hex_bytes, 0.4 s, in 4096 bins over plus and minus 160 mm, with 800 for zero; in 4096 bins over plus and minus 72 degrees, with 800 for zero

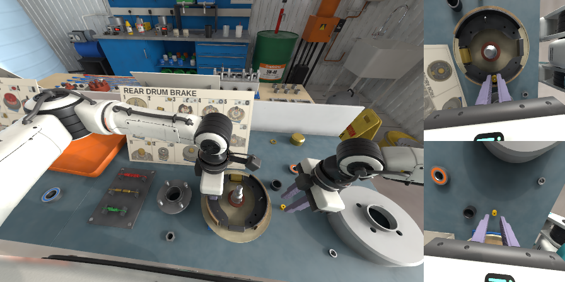R 250 480 169, -14 99 1, -10 0 -99, 32. L 5 439 186, 0 100 0, -10 0 -99, 15. Base. Head 6 47. Camera 537, 0 73 68, 100 0 0

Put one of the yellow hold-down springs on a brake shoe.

800800800800800800C097FF801873800800800FFF800800800800800
